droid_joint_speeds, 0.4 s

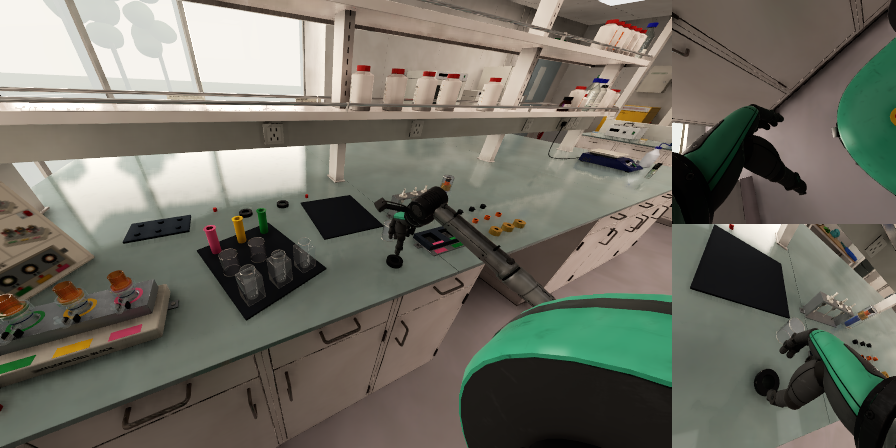R joints 5 58 13 104 37 -78 40, 481 -515 928, 1 2 -100, 81 -58 0, 63, tips 15 8 124, 24 86 126, 7 86 125, -10 40 66, -22 39 59. L joints -25 9 0 60 3 0 -4, 131 312 419, -13 16 -98, -99 7 14, 96, tips 15 12 123, 21 -106 124, 4 -106 125, -13 -107 122, -28 -104 102. Torso joints 269. Base. Head -32 28. Camera 121 -49 1343, 70 -47 -54, -53 -85 5

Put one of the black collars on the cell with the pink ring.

[-0.11, -0.04, 0.03, -0.01, -0.06, 0.07, -0.01, 0.34, 0.000, 0.000, 0.000, 0.000, 0.000, 0.000, 0.000, 0.000, 0.000, 0.000, 0.000, 0.000, 0.000, 0.000, 0.000, 0.00, 0.00, 0.00, 0.00, 0.00, 0.00, 0.00, 0.00, 0.000, 0.000, 0.000, 0.000, 0.000, 0.000, 0.000, 0.000, 0.000, 0.000, 0.000, 0.000, 0.000, 0.000, 0.000, 0.000, 0.000, 0.000, 0.000, 0.00, 0.00]
